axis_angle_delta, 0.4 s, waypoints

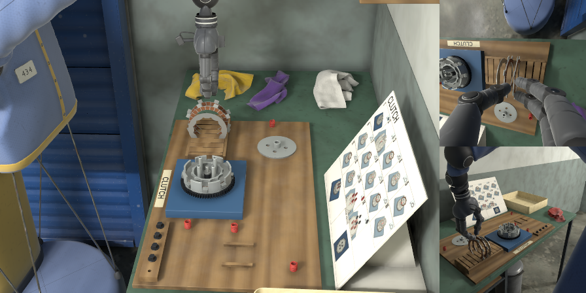R 587 157 968, 4 -20 -98, -18 96 -20, 6, tips 0 -15 177, 15 14 178, -15 14 178. Base. Camera 1049 -1318 1805, -23 80 -56, 96 26 -3

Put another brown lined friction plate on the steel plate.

position: 0.0 0.0 -2.8; gripper: 0.7; thumb: 0.0 0.0 0.0; index: 0.0 0.0 0.0; middle: 0.0 0.1 0.1
base: 0.0 0.0 0.0
